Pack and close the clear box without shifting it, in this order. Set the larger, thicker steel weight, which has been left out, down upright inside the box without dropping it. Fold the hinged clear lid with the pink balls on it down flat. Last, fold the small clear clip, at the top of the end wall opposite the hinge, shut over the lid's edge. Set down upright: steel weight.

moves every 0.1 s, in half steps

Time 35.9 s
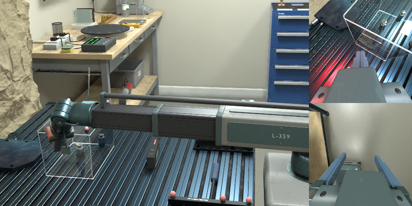C520 R723682681500600501598500479080e718619656 L410667599471576558589500545000e453619557

L502480510509500505500
L503474505514500507500
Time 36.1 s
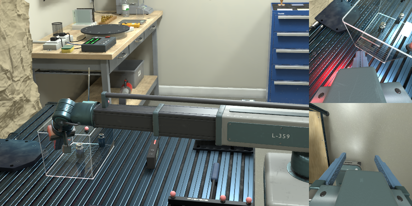C520 R723682681500600500598500479080e718619656 L411666600470574560589500545000e454619557

L503472505514500507500
L504474509512500506500
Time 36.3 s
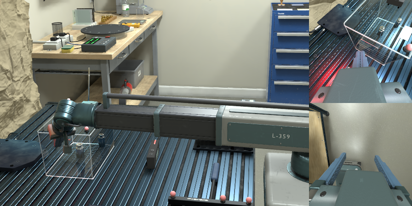C520 R723682681500600501598500479080e718619656 L411663601468570564589500545000e455619555

L505478511512500506500
L506480513509500505500
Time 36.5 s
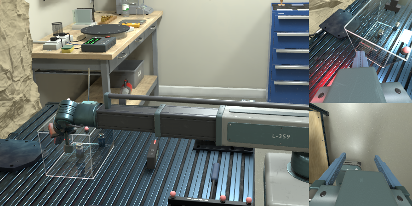C520 R723682681500600501598500479080e718619656 L411661602466567567589500545000e457619555

L504484514506500504500
L502486510505500502500
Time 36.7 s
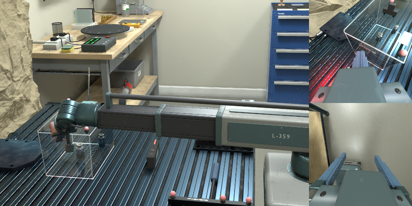C520 R723682681500600501598500479080e718619656 L411660604466564568589500545000e457619555

L503490507
L503492501503500501500
